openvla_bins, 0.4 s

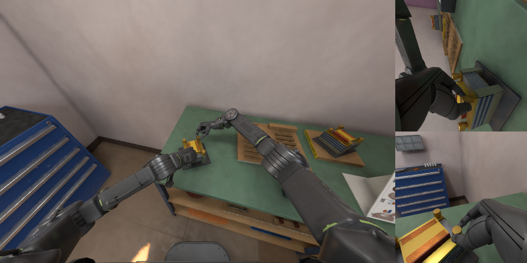R 7 28 696, -52 84 18, -68 -53 51, 3, tips 12 29 104, 13 52 105, 6 37 57, -9 34 52, -17 33 47. L -44 112 615, -16 -1 99, -98 15 -16, 4, tips 13 -27 104, 13 -51 105, 6 -37 56, -8 -33 51, -18 -34 46. Base. Head 0 46. Camera 1463, 0 -69 -72

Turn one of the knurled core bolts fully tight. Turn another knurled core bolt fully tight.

128 128 127 128 147 149 0 128 128 128 128 128 128 128 128 127 128 128 127 128 128 126 127 128 128 128 153 154 0 128 128 128 128 128 128 128 128 127 128 128 126 128 128 126 128 128 128 128 128
